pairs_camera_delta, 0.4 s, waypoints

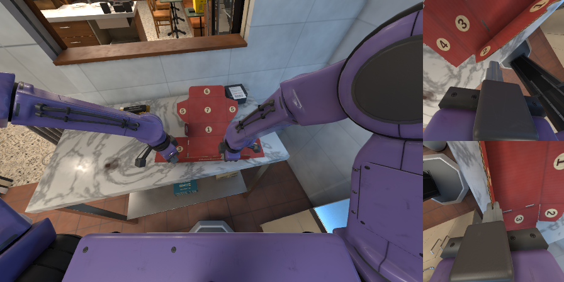R 58 66 619, -16 41 90, -6 -91 41, 2. L -153 77 576, 14 55 82, 70 53 -48, 0. Base. Head 0 55. Camera 611, 0 -57 -82

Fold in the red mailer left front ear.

R: position x=+0 y=+1 z=+2 rotation rx=-0.5 ry=+0.0 rz=-0.1 grip=-2 | L: position x=-12 y=-4 z=+49 rotation rx=+1.1 ry=+7.5 rz=+10.8 | base forward=+0 left=+0 turn_left=+0.0 | head pan=-0.3 tilt=-0.2
